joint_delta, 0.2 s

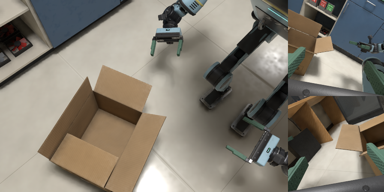R joints -7 19 18 85 -34 67 -119, 241 -356 414, 82 57 -8, 52 -79 -32, 110. L joints 19 19 -9 103 105 -66 92, 341 91 478, 18 -98 -7, -95 -19 26, 110. Torso joints 161. Camera 783 25 1332, -32 -29 -90, -72 70 3

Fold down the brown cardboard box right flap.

R497495511517497503505500 L499510498526502510507500 T477
